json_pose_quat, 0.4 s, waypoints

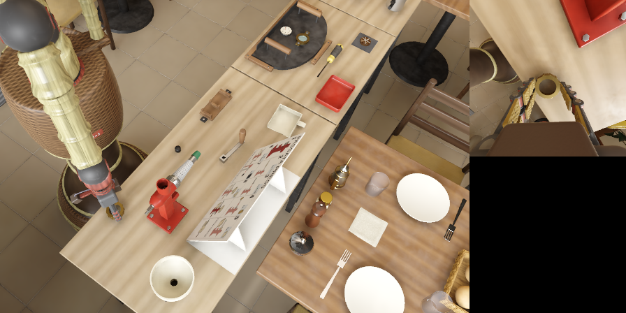R 482 -95 27, 0 0 -100, 99 -17 0, 55. Base. Camera 1095 -172 1328, -35 35 -87, 63 77 5
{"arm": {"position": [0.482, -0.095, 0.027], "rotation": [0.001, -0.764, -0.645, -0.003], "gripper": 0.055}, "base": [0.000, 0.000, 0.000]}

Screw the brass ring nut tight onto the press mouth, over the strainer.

{"arm": {"position": [0.482, -0.095, 0.062], "gripper": 0.044}}
